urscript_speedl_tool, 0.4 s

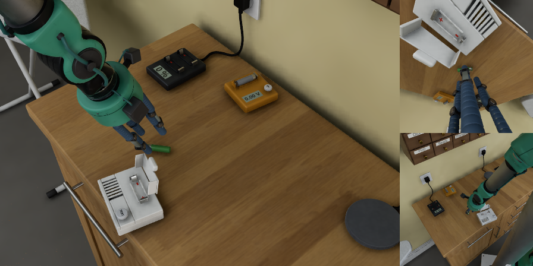R -123 735 661, 28 93 24, -89 35 -29, 40. Camera 791, -2 74 67, 100 3 0

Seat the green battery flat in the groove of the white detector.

speedl(in_tool([-0.004, -0.012, 0.037, -0.43, 0.16, 0.00]), a=5)
rq_move(175)
